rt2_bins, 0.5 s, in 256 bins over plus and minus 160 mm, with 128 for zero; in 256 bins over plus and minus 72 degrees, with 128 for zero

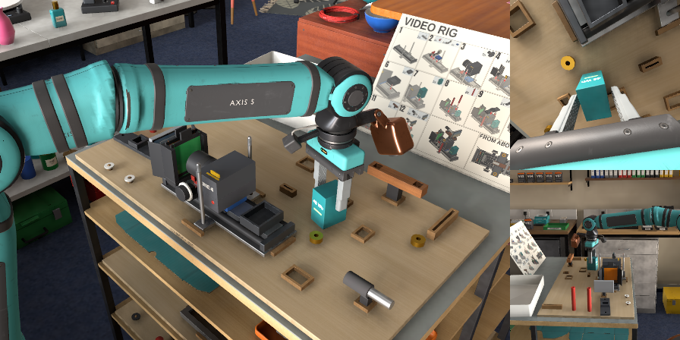R 597 -397 73, 0 0 -100, 52 85 0, 55. Base. Camera -151 -637 665, 73 39 -57, 47 -88 -1

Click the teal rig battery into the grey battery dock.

0 128 128 128 128 128 128 186 128 128 128
